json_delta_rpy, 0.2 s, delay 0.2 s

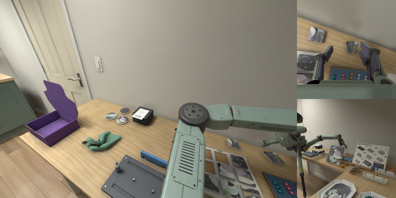R 796 -315 114, 53 -5 -85, 27 -94 22, 76. Base. Camera 237 42 526, 78 41 -47, 46 -89 0

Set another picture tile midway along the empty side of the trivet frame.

{"arm": {"position": {"x": 4.4, "y": -6.7, "z": -21.5}, "rotation": {"roll": 3.2, "pitch": 2.4, "yaw": 1.9}}}
